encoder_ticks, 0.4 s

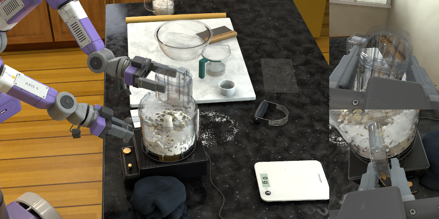R joints -30 68 0 71 -89 -5 64, 611 252 186, 53 63 -57, 77 -64 0, 23. L joints 14 33 -2 101 3 -46 -20, 667 382 334, 95 31 -8, 31 -95 -1, 73. Torso joints 366. Camera 1551 -626 1297, -52 58 -63, 76 65 -2
1710,2819,2042,2861,1040,1989,2772,23,2212,2423,2022,3201,2086,1525,1815,73,366

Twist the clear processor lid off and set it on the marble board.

1709,2819,2043,2861,1042,1990,2772,0,2211,2423,2022,3200,2087,1527,1815,63,366
